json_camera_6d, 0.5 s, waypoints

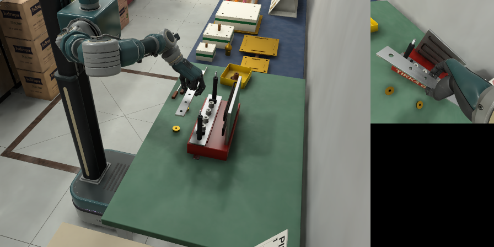R 25 -125 1312, 0 78 63, 96 18 -22, 27, tips 15 25 124, 23 67 125, 6 67 125, -10 41 57, -22 41 52. Base. Camera 918, 1 -76 -65
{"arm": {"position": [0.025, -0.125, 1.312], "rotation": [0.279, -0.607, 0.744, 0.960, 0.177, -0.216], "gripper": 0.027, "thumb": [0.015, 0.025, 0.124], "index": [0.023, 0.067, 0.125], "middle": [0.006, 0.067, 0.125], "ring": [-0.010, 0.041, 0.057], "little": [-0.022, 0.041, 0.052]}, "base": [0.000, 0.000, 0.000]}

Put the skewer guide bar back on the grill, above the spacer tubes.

{"arm": {"position": [0.086, -0.143, 1.253], "rotation": [0.287, -0.606, 0.742, 0.958, 0.183, -0.221], "gripper": 0.012, "thumb": [0.016, 0.041, 0.120], "index": [0.022, 0.060, 0.123], "middle": [0.006, 0.058, 0.122], "ring": [-0.010, 0.042, 0.056], "little": [-0.022, 0.042, 0.051]}, "base": [0.000, 0.000, 0.000]}
